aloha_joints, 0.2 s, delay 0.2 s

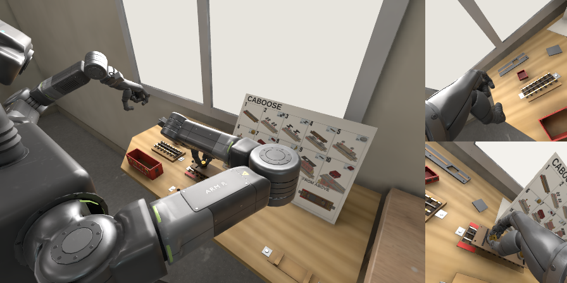R joints 93 22 -92 112 51 -90 95, 462 -14 76, -1 1 -100, 100 -7 -1, 9, tips 15 34 124, 24 58 126, 7 58 125, -10 43 56, -22 41 51. L joints 78 73 -51 120 72 -86 43, 449 326 197, 0 0 -100, -100 0 0, 23, tips 17 -20 106, 17 -74 107, 6 -44 74, -10 -40 66, -21 -39 59. Torso joints 263. Base. Camera 26 -451 586, 62 55 -56, 65 -76 -3
[1.367, 1.268, -0.899, 2.091, 1.255, -1.502, 0.747, 0.24, 0.017, -0.020, 0.106, 0.017, -0.074, 0.107, 0.006, -0.044, 0.074, -0.010, -0.040, 0.066, -0.021, -0.039, 0.059, 1.618, 0.384, -1.613, 1.963, 0.898, -1.579, 1.663, 0.09, 0.015, 0.034, 0.124, 0.024, 0.058, 0.126, 0.007, 0.058, 0.125, -0.010, 0.043, 0.056, -0.022, 0.041, 0.051, 0.263, 0.000, 0.000, 0.000]

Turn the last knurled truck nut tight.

[1.368, 1.266, -0.898, 2.092, 1.254, -1.504, 0.748, 0.25, 0.016, -0.020, 0.107, 0.017, -0.074, 0.107, 0.006, -0.044, 0.074, -0.010, -0.040, 0.066, -0.021, -0.039, 0.059, 1.761, 0.103, -1.768, 1.650, 1.277, -1.873, 2.427, 0.00, 0.017, 0.042, 0.122, 0.023, 0.053, 0.125, 0.007, 0.055, 0.124, -0.010, 0.043, 0.056, -0.021, 0.041, 0.052, 0.263, 0.000, 0.000, 0.000]
